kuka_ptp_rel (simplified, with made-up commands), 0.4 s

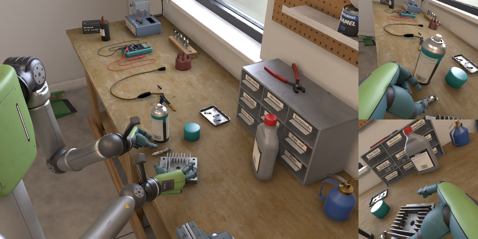R joints 62 23 -88 96 12 -20 130, 532 160 79, -11 91 -40, 99 12 0, 96, tips 15 -13 123, 24 104 125, 7 106 126, -10 40 66, -21 39 60. L joints 5 -1 -22 124 -66 -114 120, 433 276 68, 66 36 -66, 49 -87 1, 11, tips 15 -28 124, 15 -65 125, 6 -44 74, -10 -40 66, -21 -39 59. Camera 682 -644 887, -13 79 -60, 99 16 -1

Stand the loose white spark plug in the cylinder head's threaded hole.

R: PTP_REL {A1 -0.02, A2 0.05, A3 0.02, A4 0.04, A5 -0.01, A6 0.02, A7 0.00}
R: GRIP(95.8)
L: PTP_REL {A1 -1.65, A2 0.61, A3 0.31, A4 0.10, A5 0.59, A6 0.52, A7 1.46}
L: GRIP(14.0)
